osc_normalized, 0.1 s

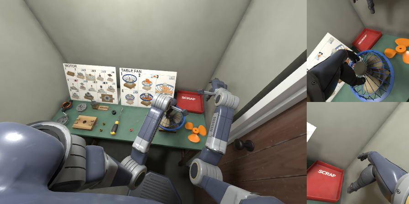R 665 -170 253, 46 3 -89, 89 -6 46, 96, tips 15 -12 123, 24 105 124, 6 106 125, -10 40 66, -21 39 59. L 497 34 175, 1 0 -100, -98 22 -1, 59, tips 15 -10 124, 24 -84 125, 6 -83 125, -10 -40 66, -21 -39 60. Base. Camera 106 22 739, 60 18 -78, 29 -96 0

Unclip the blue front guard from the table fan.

[0.000, 0.000, 0.000, 0.000, 0.000, 0.000, -1.00, 0.000, 0.000, 0.000, 0.000, 0.000, 0.000, 0.000, 0.000, 0.000, 0.000, 0.000, 0.000, 0.000, 0.000, 0.000, 0.000, 0.000, 0.000, 0.000, 0.000, 0.000, -0.24, 0.000, 0.000, 0.000, 0.000, 0.000, 0.000, 0.000, 0.000, 0.000, 0.000, 0.000, 0.000, 0.000, 0.000, 0.000, 0.000, 0.000, 0.000]
